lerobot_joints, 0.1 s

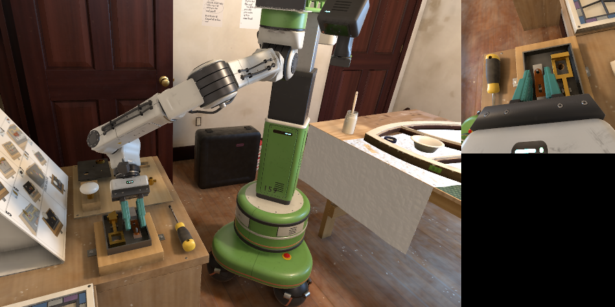R joints 5 91 125 80 -63 -89 40, 824 -207 50, 50 51 -70, 72 -70 1, 26. Torso joints 459. Base. Camera 1368 221 592, -85 -29 -43, -36 93 8
{"j1.pos": 5.4, "j2.pos": 90.6, "j3.pos": 124.6, "j4.pos": 80.1, "j5.pos": -63.3, "j6.pos": -88.9, "j7.pos": 40.0, "grip.pos": 28, "t1.pos": 459.0, "forward.pos": 0.0, "left.pos": 0.0, "turn_left.pos": 0.0}

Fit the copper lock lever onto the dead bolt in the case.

{"j1.pos": 5.1, "j2.pos": 91.0, "j3.pos": 124.5, "j4.pos": 80.7, "j5.pos": -63.4, "j6.pos": -89.1, "j7.pos": 39.9, "grip.pos": 33, "t1.pos": 459.1, "forward.pos": 0.1, "left.pos": 0.0, "turn_left.pos": 0.0}
